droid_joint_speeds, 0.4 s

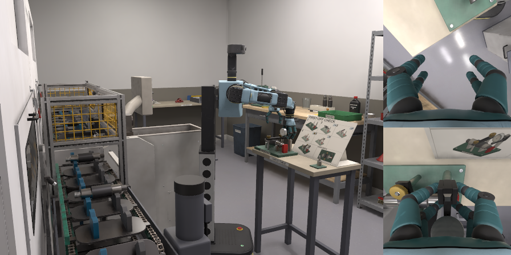R joints 83 -5 -100 65 -93 78 -47, 466 90 82, 0 0 -100, 47 -88 0, 23, tips 19 -19 129, 19 20 130, -19 13 131, -19 -12 130. L joints 114 82 -123 115 -91 80 -150, 406 367 147, 0 0 -100, -100 4 0, 81, tips 18 49 131, 19 -48 131, -19 -48 131, -19 48 131. Torso joints 813. Base. Camera -54 -2251 568, -7 98 -18, 100 7 -1

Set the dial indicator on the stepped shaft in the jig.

[-0.01, -0.01, -0.01, -0.01, -0.01, -0.02, 0.00, 0.93, 0.000, -0.031, 0.021, 0.000, 0.043, 0.039, 0.000, 0.041, 0.043, 0.000, -0.040, 0.042, 0.00, 0.00, 0.00, 0.00, 0.00, 0.00, 0.00, 0.28, 0.000, 0.000, 0.000, 0.000, 0.000, 0.000, 0.000, 0.000, 0.000, 0.000, 0.000, 0.000, 0.000, 0.000, 0.000, 0.000]
